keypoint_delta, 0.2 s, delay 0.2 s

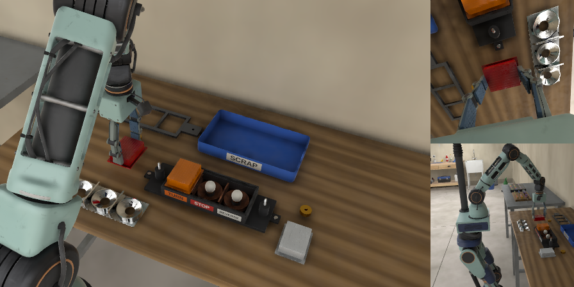R -197 728 759, -1 100 0, -39 -1 -92, 73. Base. Camera 1660, 3 68 73, 100 -4 0

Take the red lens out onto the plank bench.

R500543498495500492504501512 B500500500
